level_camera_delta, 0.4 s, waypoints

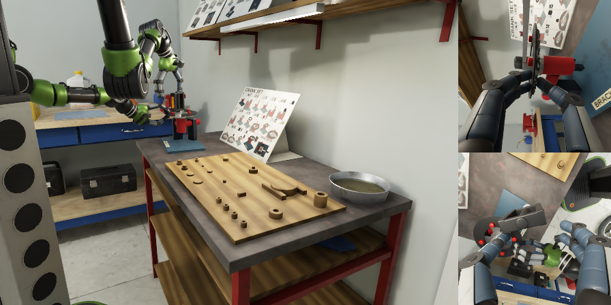R -238 112 1166, 0 100 0, -57 0 -82, 79, tips 0 -49 146, 12 48 146, -12 48 147. L -284 218 1274, 81 9 58, -7 100 -5, 4, tips 0 10 145, 12 -11 146, -12 -11 146. Base. Camera 1223, 0 30 95, 100 -1 0

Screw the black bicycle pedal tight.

R532500493500486500501t500499500i500500500m500501500 L499500500500500500496t500489495i500507497m500509496 B500500500
